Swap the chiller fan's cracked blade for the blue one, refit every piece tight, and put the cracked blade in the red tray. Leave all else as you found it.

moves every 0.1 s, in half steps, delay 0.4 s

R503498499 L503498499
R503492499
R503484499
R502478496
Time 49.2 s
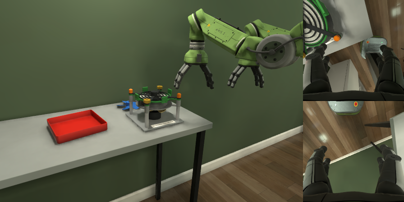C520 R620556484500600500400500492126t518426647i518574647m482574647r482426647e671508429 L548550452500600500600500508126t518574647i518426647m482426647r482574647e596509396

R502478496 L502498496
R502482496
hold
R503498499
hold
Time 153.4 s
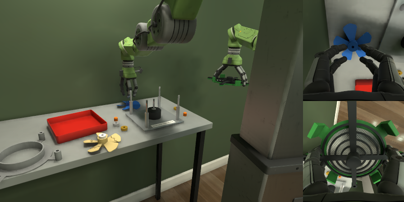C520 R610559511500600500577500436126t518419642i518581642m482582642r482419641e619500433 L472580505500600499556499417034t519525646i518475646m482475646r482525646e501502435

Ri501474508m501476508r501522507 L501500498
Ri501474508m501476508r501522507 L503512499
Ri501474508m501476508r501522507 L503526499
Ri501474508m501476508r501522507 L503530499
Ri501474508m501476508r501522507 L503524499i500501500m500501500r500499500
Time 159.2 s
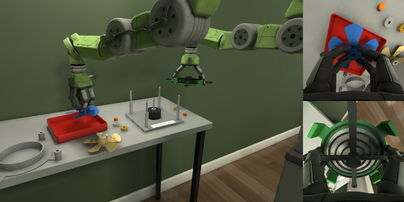C520 R553559506500600500597500474126t518419642i518581642m482582642r482419641e593500440 L430573443500600500586500449011t518514645i518487645m482488645r482514645e487501391

Ri501474508m501476508r501522507 L507472499
Ri501475508m501476508r501522507 L516446502
Ri501475508m501476508r501522507 L539426509499500502500
Ri501475508m501476508r501522507 L563420515
Ri501474508m501476508r501522507 L586432522
Ri501474508m501476508r501522507 L601450528
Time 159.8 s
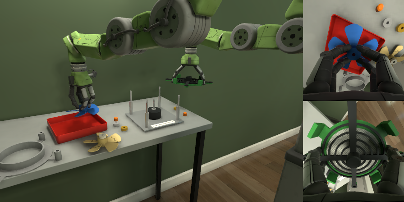C520 R553559506500600500597500474126t518419642i518581642m482582642r482419641e593500440 L432567443500600501586500449011t518514645i518487645m482488645r482514645e488500390

Ri501475508m501476508r501522507 L610468532
Ri501475508m501476508r501522507 L612480533
Ri501475508m501476508r501522507 L612490533i501511495m501509497r501488495
Ri501474508m501476508r501522507 L615494531e549504502
Ri501474508m501476508r501522507 L615498531e546506504
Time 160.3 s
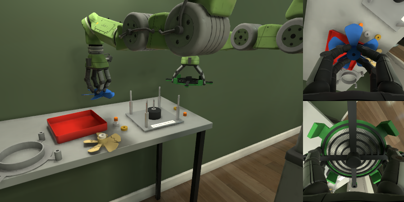C520 R553559506500600500597500474126t518419642i518581642m482582642r482419641e593500440 L455553450499600500586501449011t518514645i518487645m482488645r482514645e501498389

Ri501475508m501476508r501522507 L613498531e543506505
Ri501475508m501476508r501522507 L612498533e540500508
Ri501475508m501476508r501522507 L611502530
Ri501474508m501476508r501522507 L605512530
Ri501474508m501476508r501522507 L592526524
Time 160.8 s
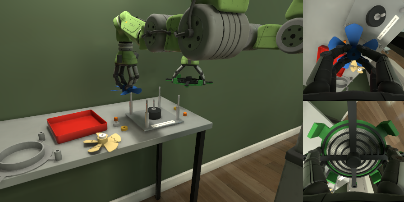C520 R553559506500600500597500474126t518419642i518581642m482582642r482419641e593500440 L481552458499600500586501449011t518514645i518487645m482488645r482514645e515499388

Ri501475508m501476508r501522507 L562538517
Ri501475508m501476508r501522507 L532540506
Ri501475508m501476508r501522507 L511528500
Ri501474508m501476508r501522507
Ri501474508m501476508r501522507 Li501511495m501509496r501488495
